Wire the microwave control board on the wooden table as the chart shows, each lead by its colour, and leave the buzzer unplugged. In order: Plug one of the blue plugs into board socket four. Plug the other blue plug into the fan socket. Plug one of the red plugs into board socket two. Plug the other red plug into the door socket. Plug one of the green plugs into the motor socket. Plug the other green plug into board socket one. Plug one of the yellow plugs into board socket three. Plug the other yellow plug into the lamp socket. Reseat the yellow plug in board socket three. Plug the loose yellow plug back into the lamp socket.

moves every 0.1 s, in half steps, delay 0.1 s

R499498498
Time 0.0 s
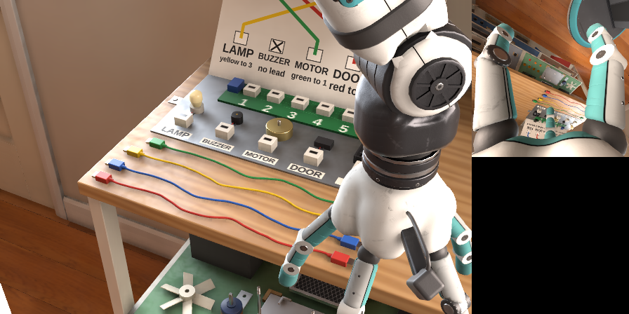C539 R528632360500600500438500578158t500410647i585472647m553573647r447573647l415472647e467489345

B503502504
B511507516
B520514531
B529521545
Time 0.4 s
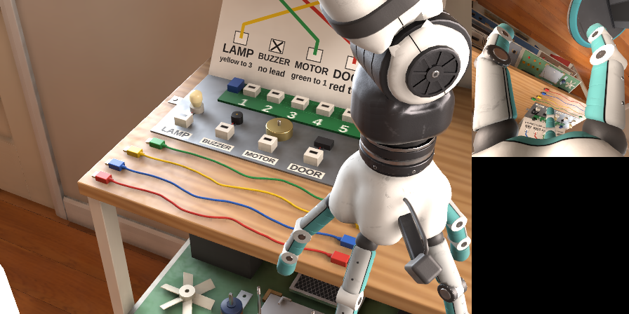C539 R527632367500600500435500576158t500410647i585472647m553573647r447573647l415472647e467489349

B536527556
R498500505 B541530563
B542531565
B541531564
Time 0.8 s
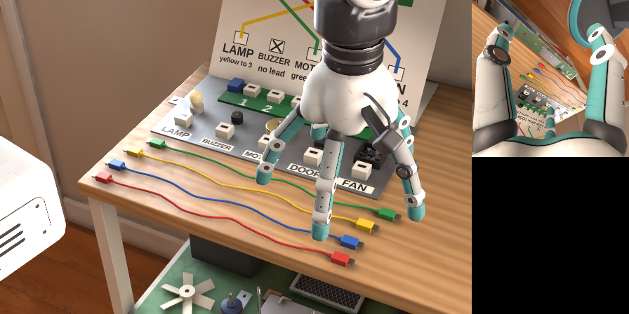C539 R523632408500600500423500564158t500410647i585472647m553573647r447573647l415472647e467489377

B538528559
B532523550
B524517538
B514511523
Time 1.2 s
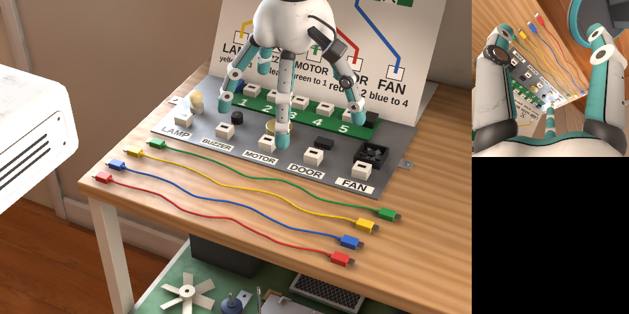C539 R511633446500600499413500550158t500410647i585472647m553573647r447573647l415472647e461489407

hold
hold
hold
hold
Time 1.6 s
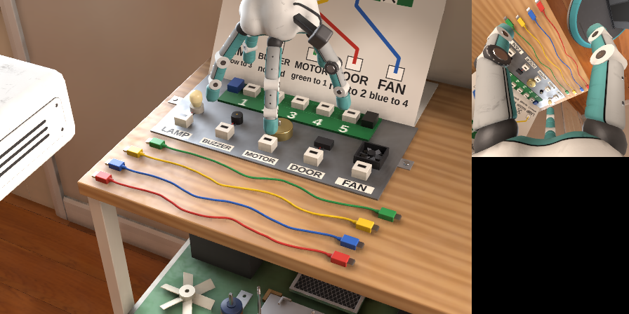C539 R509632450500600500412500548158t500410647i585472647m553573647r447573647l415472647e459489413

hold
hold
hold
hold
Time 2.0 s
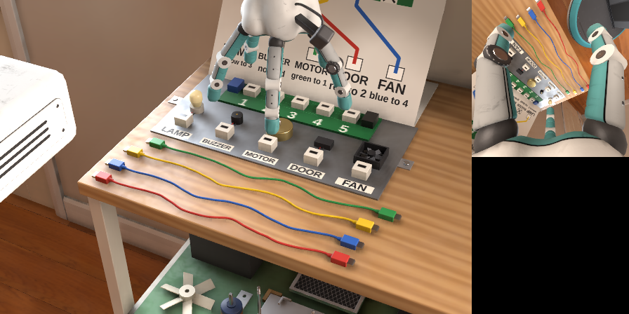C539 R509633451500600500412500547158t500410647i585472647m553573647r447573647l415472647e459489413

hold
hold
R499500498
R499504498e500506500
R499512498e500516500
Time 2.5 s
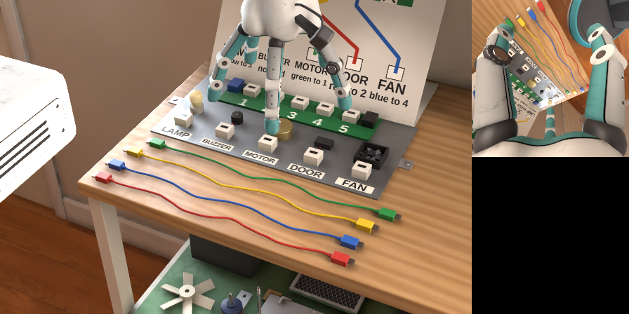C539 R509633451500600500412500548158t500410647i585472647m553573647r447573647l415472647e459489413

R499522498e500524500
R499530498e500532500
R499538498e501540502
R499546498e504544503
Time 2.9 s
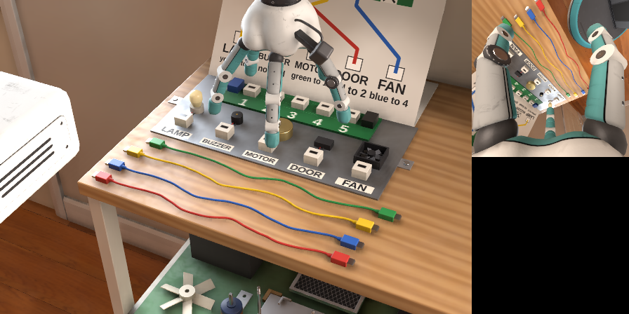C539 R509640451500600500412500548158t500410647i585472647m553573647r447573647l415472647e459497413

R499548498e506546504
R499542498e503542501
R499540498e501540502
R499536498e500540500
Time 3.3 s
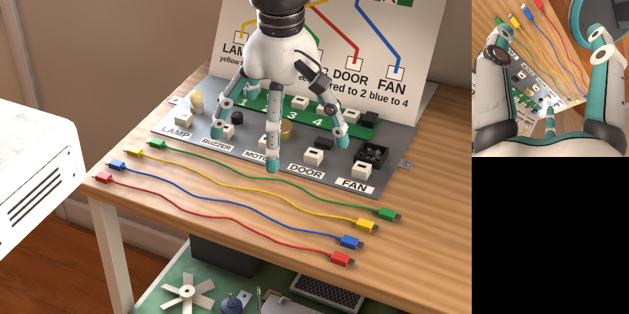C539 R509649451500600500412500548158t500410647i585472647m553573647r447573647l415472647e460504414

R499538498e500540500
R499540498e500540500
R499538498e500540500
R501534497e499538498
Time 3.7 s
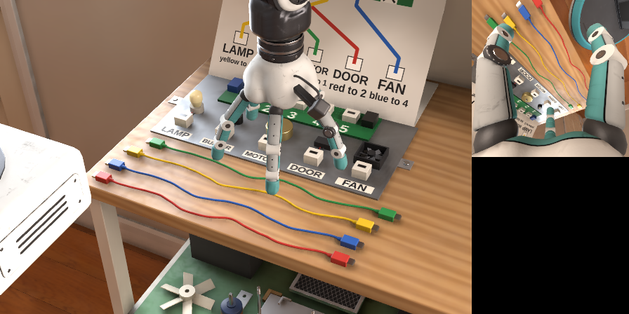C539 R509658451500600500412500548158t500410647i585472647m553573647r447573647l415472647e460513414

R501536497e500540500
R499538498e500540500
R499540498e501542502
R499538498e500540500
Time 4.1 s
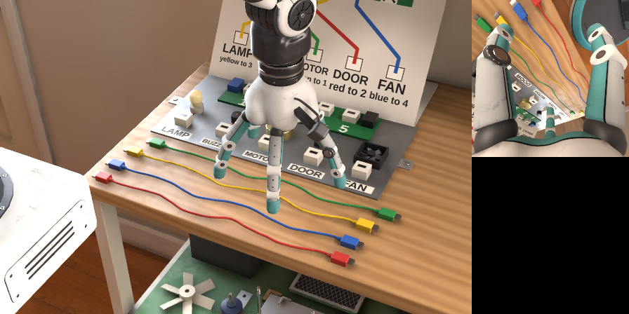C539 R509667451500600500412500548158t500410647i585472647m553573647r447573647l415472647e460522414

R499536498e499540498
R499538498e500540500
R499540498e501540502
R499536498e500538500
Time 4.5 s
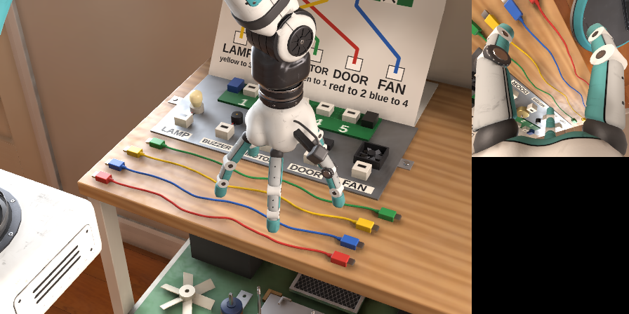C539 R509676451500600500412500548158t500410647i585472647m553573647r447573647l415472647e460531414

R499536498e500538500
R499536498e500538500
R499538498e500540500
R500538500e500540500
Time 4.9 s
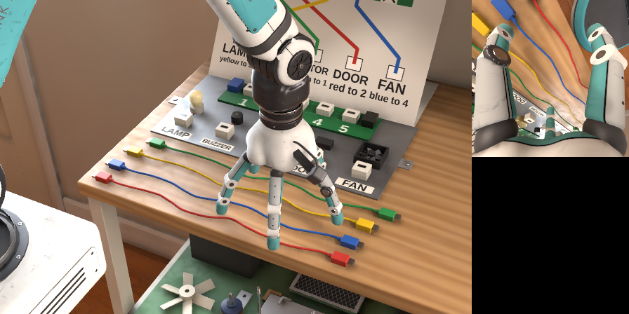C539 R509684451500600500412500548158t500410647i585472647m553573647r447573647l415472647e460539414

R499538498e500540500
R499538498e500540500
R499536498e500540500
R498546496e504544503
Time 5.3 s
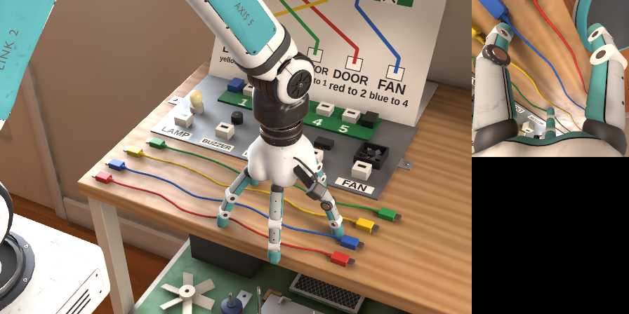C539 R509690451501600501412500548158t500409646i585472647m554574646r448574646l414472647e459547413

R496554497e504544504
R496558497t500502501m497497502r499497501e513538512
R494560496e520528517
Rt500504502m496496503r498496501
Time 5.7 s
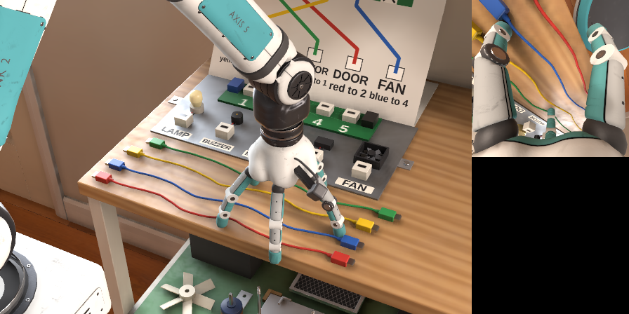C539 R509691451501600501412500548158t500408645i585472647m556575645r448575646l414473646e456552411

Rm495495503
Rt500505503m494495504r498495502
Rt500506503m494494504l501499501
R496556496m493494504r498494502
R494528496t500507503
R494494496m492493505r498493502
R496452497t500508503m493493504r499494501l502500501
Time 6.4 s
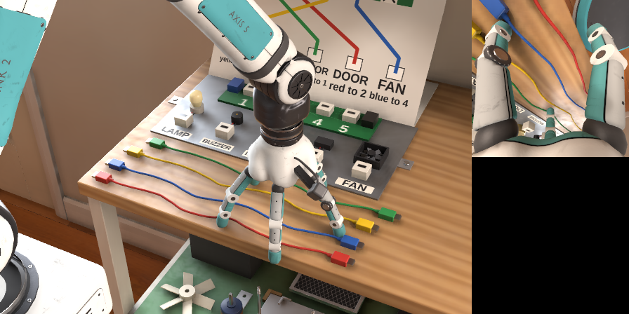C539 R509690451500600501412500547158t500408646i585472647m554574646r446573647l413471647e455552410

R498414496m496496502r500497500l502501500
R498404496t500498499m502502499r501502499l500501500
R499418498t500496498m504504497r501504499
R499452498m504504497r501504499
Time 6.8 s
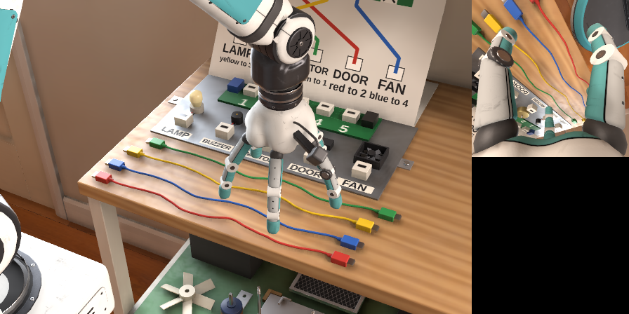C539 R509671451500600500412500548158t500412648i585472647m550570648r446570647l415472647e445546402

Rt500498499m503502498
hold
hold
Rt500503500i500500499m499499499r501499499l499500498
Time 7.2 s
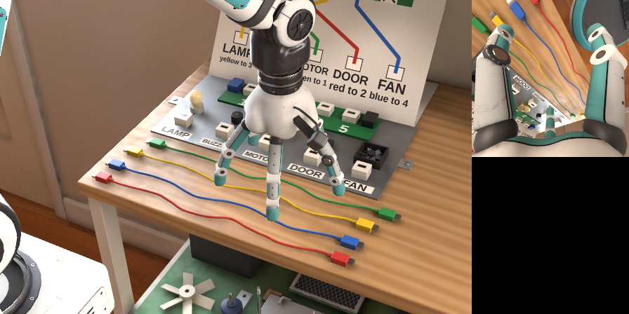C539 R509669451500600500412500548158t500410647i585472647m553572647r447572647l414472647e444545402

Rt500507502i491503503m493490504r507492503l508502502
Rt500526507i484505505m490487505r510487505l516505505
Rt500526506i484505504m490487504r510487504l516505504
Rt500526504i484505503m490486503r510486503l516505503
Rt500519501i484505502m490486502r510486502l516505502
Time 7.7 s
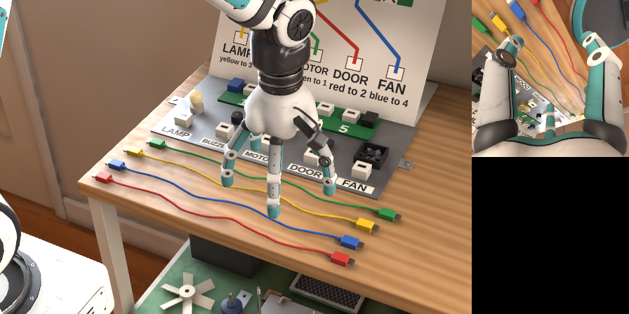C539 R509669451500600500412500548131t500431653i573476650m544561651r455562650l426476650e444545402

Rt500515499i484505501m490486501r510486501l516505501
Rt500512499i484505501m490486501r510486501l516505501
Rt500510498i484505500m490486500r510486500l516505500
Rt500510496i485505499m490487498r510487498l515505499
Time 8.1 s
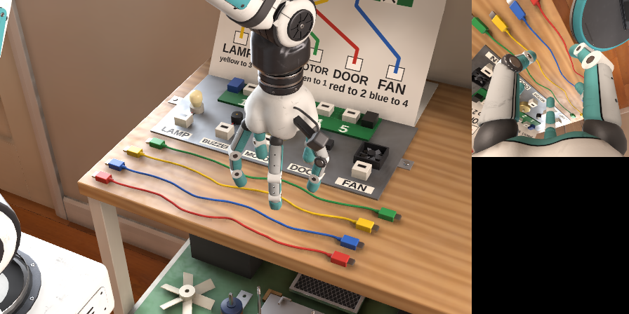C539 R509669451500600500412500548091t500452653i555482652m533545652r467546652l445482652e444545402

Rt500510496i486505499m490487498r510487498l514505499
Rt500509496i487504499m491487497r509487497l513504499
Rt500506497i488504499m491487496r509488497l511504499
Ri488504498m493490496r508489496l511504498
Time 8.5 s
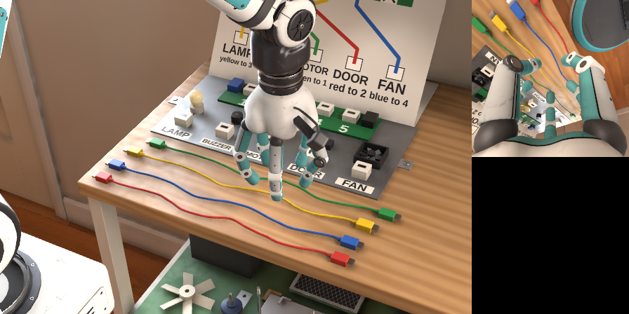C539 R509669451500600500412500548054t500465648i537488651m520528650r479529650l463488651e444545402

R499498498i488504497l511504498
Ri489504498l511503498
Ri489504497l510503498
Ri491503498r500499500l510503498
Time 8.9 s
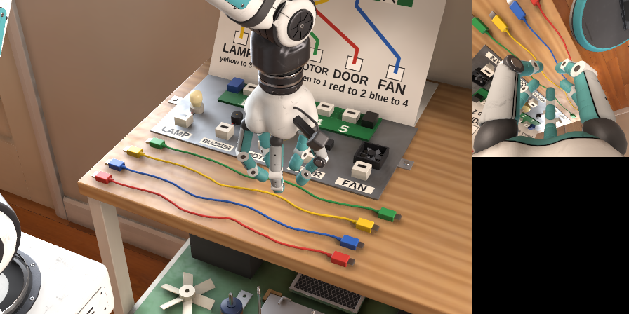C539 R509669451500600500412500548039t500468646i525492649m515521647r486520647l474492649e444545402

Rl508503498
hold
R488500504500512500500
R467500514500532500500
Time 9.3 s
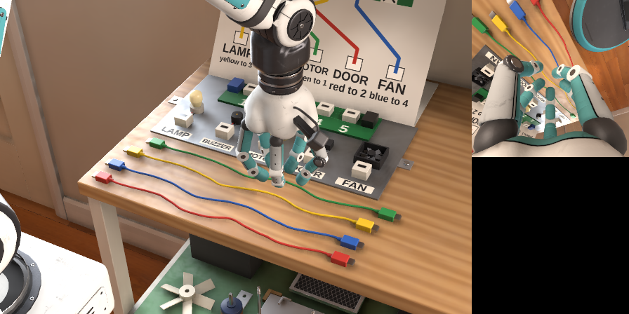C539 R509669451500600500412500548039t500468646i516495647m515520647r486520647l484495647e444545402

R449502524500552500500
R440504528500566500500
R441504530500572500500
R445502528500574500500
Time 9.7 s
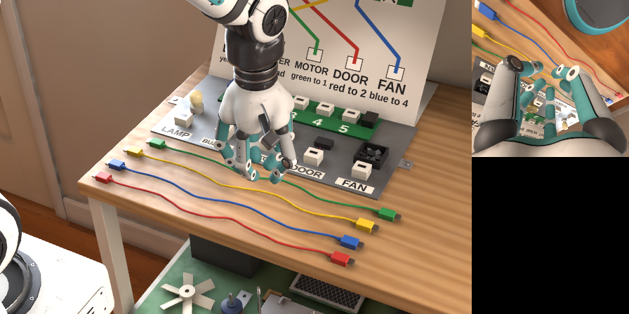C539 R499670455500600500435500576039t500468646i516495647m515520647r486520647l485495647e440544402

R449504524501574502500
R451504523503574501500
R454502523502574499500
R453502522500574500500
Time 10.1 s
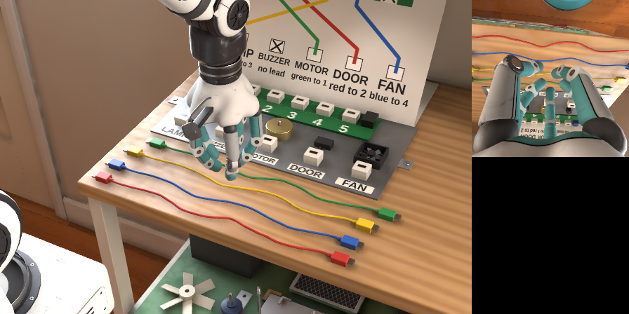C539 R487671461500600500486500599039t500468646i516495647m515520647r486520647l485495647e436543402

R454502521501576502500
R457502522501576502500
R457502522501574502500
R456502520500574500500
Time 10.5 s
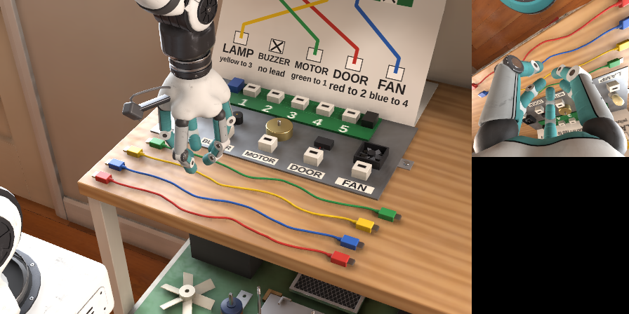C539 R477672467500600500542500591039t500468646i516495647m515520647r486520647l485495647e433543403

R456502520502574499500
R455502523503574501500
R454502523501574502500
R453502522500574500500
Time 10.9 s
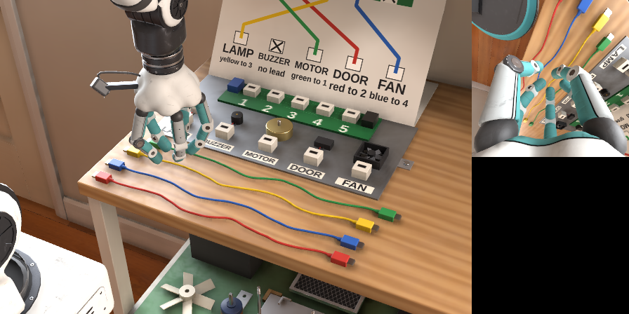C539 R467673472501600500584500554039t500468646i516495647m515520647r486520647l485495647e430543404

R451502523500574500500
R450504525501576502500
R446504527501574502500
R444502526503572501500
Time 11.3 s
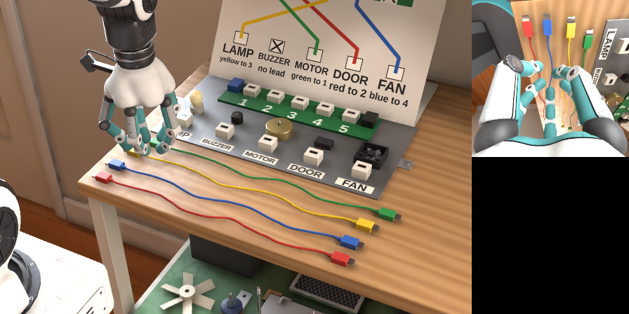C539 R454674478500600499600500492039t500468646i516495647m515520647r486520647l485495647e428543408

R447504524502562499500
R458506519500546500500
R473506514501530502500
hold
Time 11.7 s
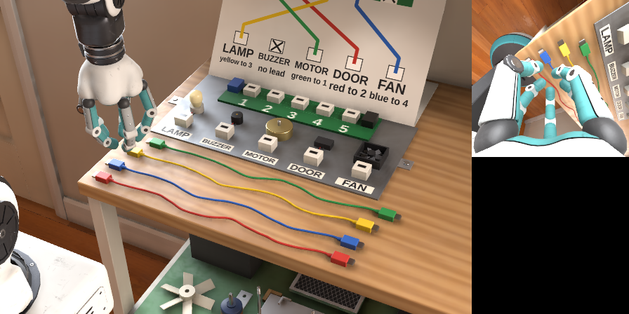C539 R444675484501600499588499452039t500468646i516495647m515520647r486520647l485495647e426544411

R499498498
hold
hold
hold
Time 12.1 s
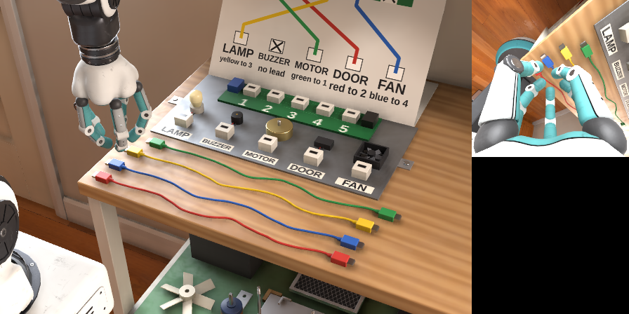C539 R443675484500600500587500450039t500468646i516495647m515520647r486520647l485495647e426544411

hold
R503498496
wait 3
R502524499500498500500
R504548498500496500500
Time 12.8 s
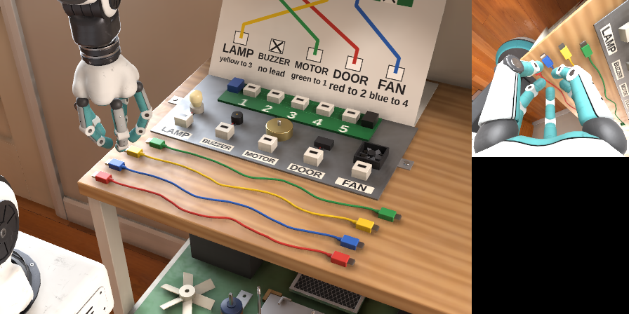C539 R443675484500600500587500450039t500468646i516495647m515520647r486520647l485495647e426544411

R503548496500496500500
R503536496
R500526496
R500520496
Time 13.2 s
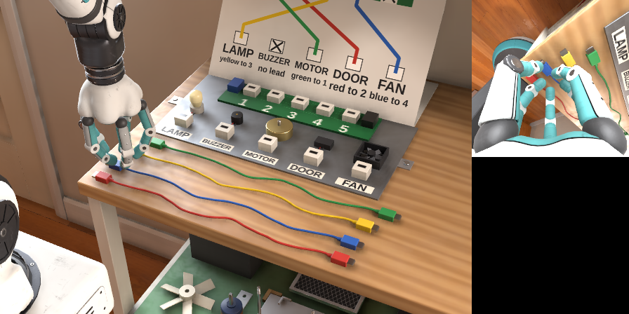C539 R444685484500600500588500452039t500468646i516495647m515520647r486520647l485495647e427547418

R501514497
R499510498
R499508498
R501508497
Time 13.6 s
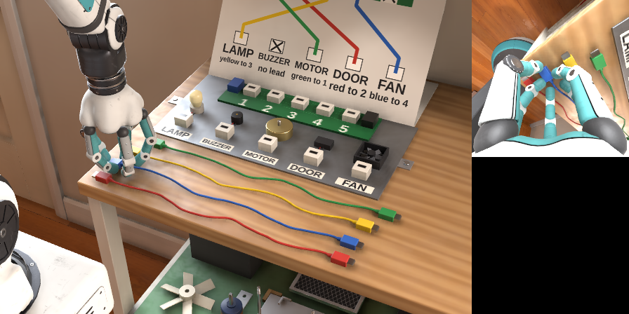C539 R443689484500600500588500452039t500468646i516495647m515520647r486520647l485495647e428548420

R501506497
hold
Rt500501501l500499500
Ri499500499m499499500
Rt500502501i496501500m498497501r503497501l505500500
Rt500502500m498497500r503497500
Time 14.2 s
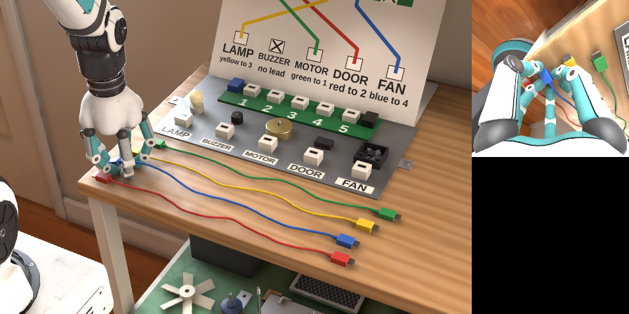C539 R443689484500600500588500452037t500468647i515495647m514520647r486519647l485495647e428548421

Ri496500500m498497501l505499500
Rt500501499i496500500m498497500r503496499
Rt500500498m497496499l505499499
Ri495499500m498497499r501498500
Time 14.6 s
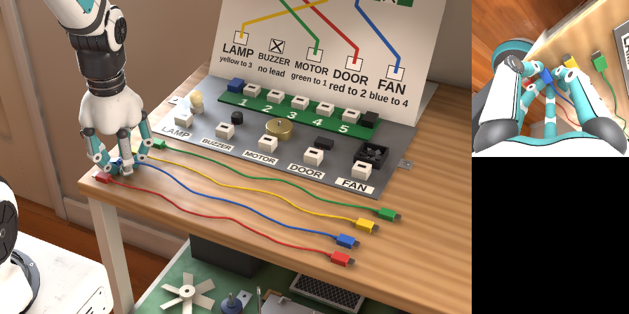C539 R443689484500600500588500452031t500468646i514496648m512516647r489515647l486495648e428548421

hold
Rt500500501
Rt500500502i497500499
Rt500501503
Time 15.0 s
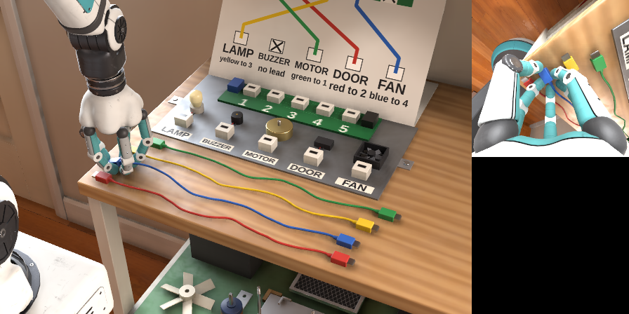C539 R443689484500600500588500452030t500467646i513495649m511514647r489515647l485495649e428548420

Rt500502502
Rt500502500
Rt500502498
R503504496500502500500t500499498
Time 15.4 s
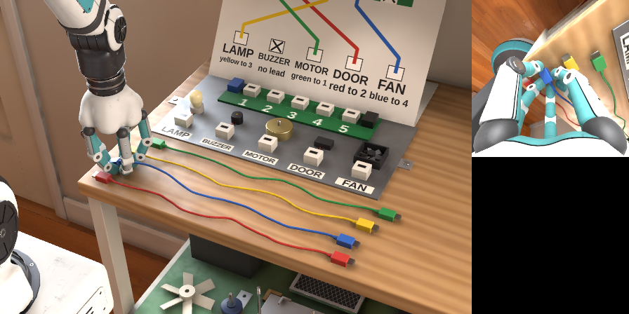C539 R443689484500600500588500452029t500468648i513496649m511514647r489515647l485496649e428548420

R504484496500508500500t500498497
R510462497498520501500t500498497
R531452504500538500500t500499497l505500498
R552456510500556500500t500500501
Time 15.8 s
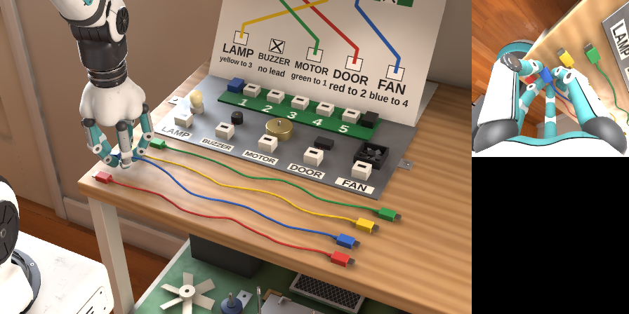C539 R446683485500600500579501438031t500466644i514495649m511514647r489515647l486494649e428546416

R562470511500564500500t500501502
R564482510501566502500
R564492510503568501500
R564496510502568499500
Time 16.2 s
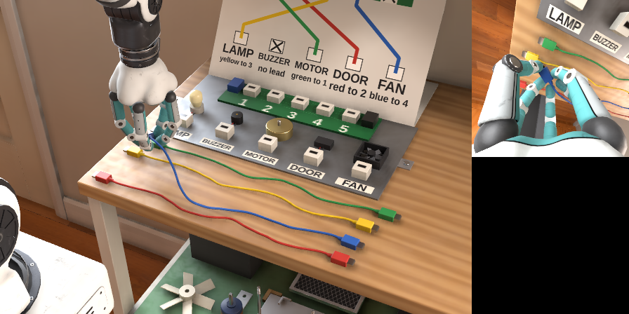C539 R458678487499600501545502410030t500467646i514495649m511514647r489515647l486494649e431547416

R564498512502568499500
R564498512502566499500
R564498510502562499500
R563500509502556499500
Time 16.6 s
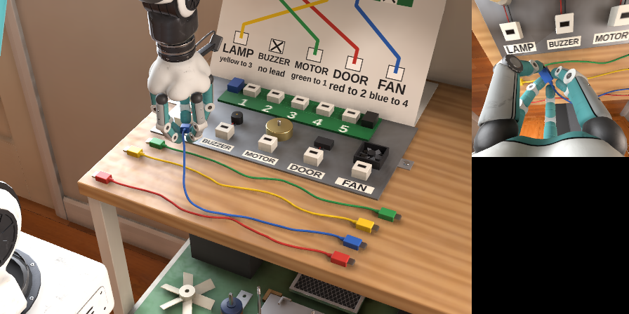C539 R473678491500600503494503400030t500467646i514495649m511514647r489515647l486494649e437549419

R551508508502542499500
R534514505501526497500
R517508503501514497500
R504500500500504500500
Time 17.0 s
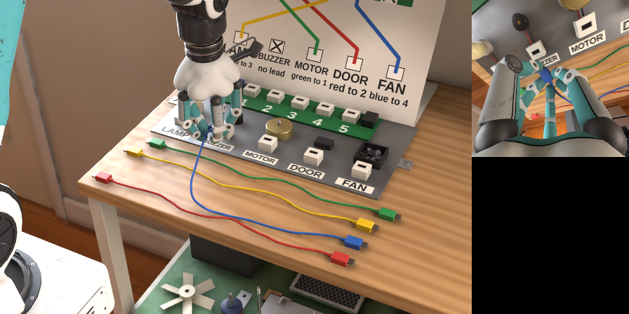C539 R482680493501600503467503406030t500467646i514495649m511514647r489515647l486494649e442552423

hold
hold
Rt500486500m499499500r501498500
Rt500475503
Rt500474503
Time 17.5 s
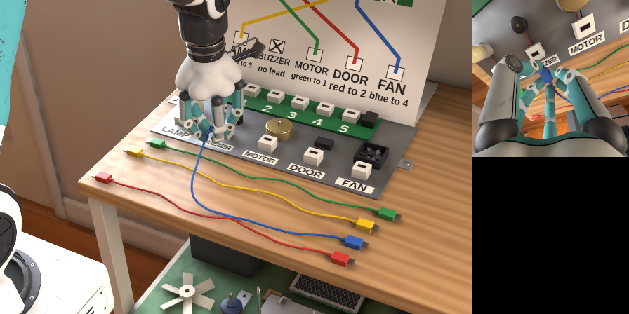C539 R482680493501600503466503406031t500465646i514495649m510514647r489515647l486494649e442552423

Rt500474500i497500499l505500498
Rt500481498
hold
Ri496500499l504500499
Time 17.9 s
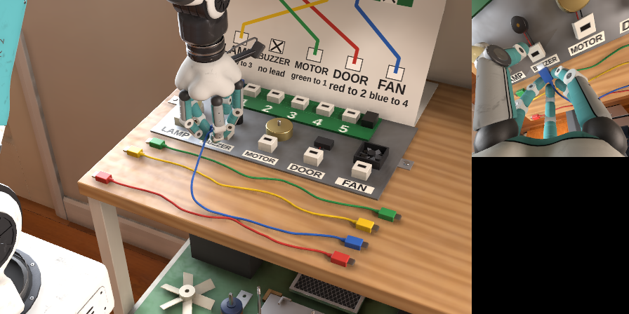C539 R482680493501600503466503406051t500432648i515495650m510513647r490513647l486494649e442552423

hold
hold
R501502497
R499512494
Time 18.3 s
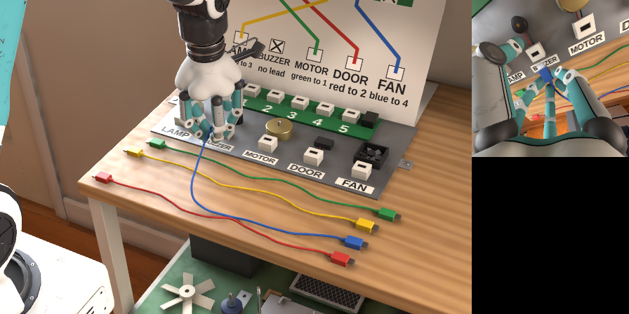C539 R482680493501600503466503406055t500427647i515495650m510513647r490513647l486494649e442552423

R498524492
R499522494
R498514496
R501506502
